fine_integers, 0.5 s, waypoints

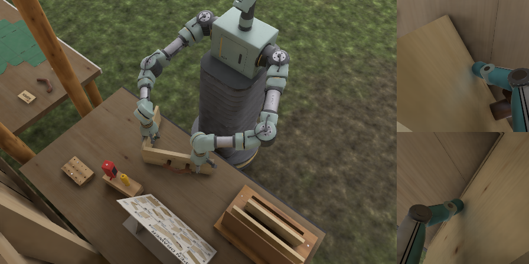R 603 -118 818, -2 3 -100, 48 -88 -3, 26, tips 0 -8 146, 15 22 149, -16 22 150. L 558 175 822, 1 0 -100, 87 50 1, 17, tips 0 22 146, 7 -12 142, -7 -12 142. Base. Camera 1037 539 2141, -41 -32 -86, -64 76 2
60276,-11839,81834,-30118,-7753,155,2567,0,-761,14553,1540,2238,14932,-1646,2232,14965,55838,17499,82244,15663,27112,57,1707,0,2187,14575,696,-1180,14162,-735,-1196,14199,0,0,0

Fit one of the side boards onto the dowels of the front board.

60284,-11722,81736,-30177,-7790,162,9097,0,-4910,14650,5411,3014,14230,-5386,3193,14225,55845,17515,82076,15675,27147,46,8719,0,5311,14693,4488,-2643,14666,-4502,-2646,14656,-7,3,1
